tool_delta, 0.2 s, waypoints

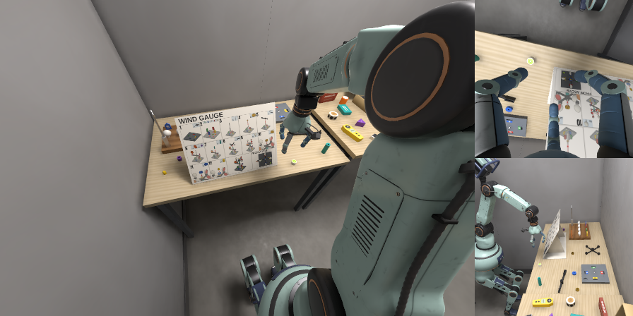R 212 468 449, 0 100 -1, -100 0 8, 81, tips 0 -54 147, 39 23 147, -39 23 147. Base. Camera 646, 0 78 62, 100 0 0

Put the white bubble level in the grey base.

R484469544500500510481t500509500i490494500m510494500
